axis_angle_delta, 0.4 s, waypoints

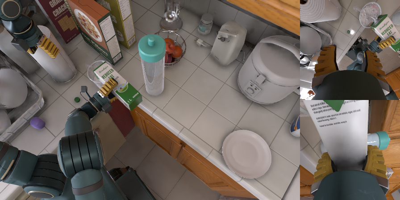R 421 341 1095, 100 9 0, 0 0 100, 64. L 280 510 1293, 0 0 -100, 57 -82 0, 60. Camera 310 -79 1845, 22 34 -91, 77 -63 -5

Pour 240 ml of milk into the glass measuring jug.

right position: 0.0 0.1 -0.7; rotation: 0.99 0.12 0.00 5.0; gripper: 5.4
left position: 0.0 0.0 0.0; gripper: 5.8
